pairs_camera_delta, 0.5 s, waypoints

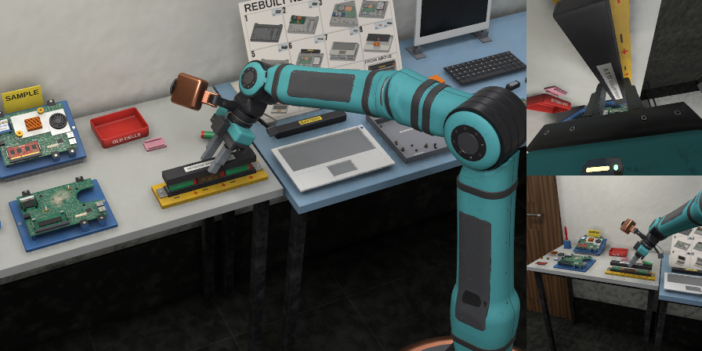R -118 -30 1969, -53 76 37, 42 62 -67, 32. Camera 1351, 4 -75 -66

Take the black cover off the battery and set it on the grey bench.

position x=-28 y=-39 z=+47 grip=-32
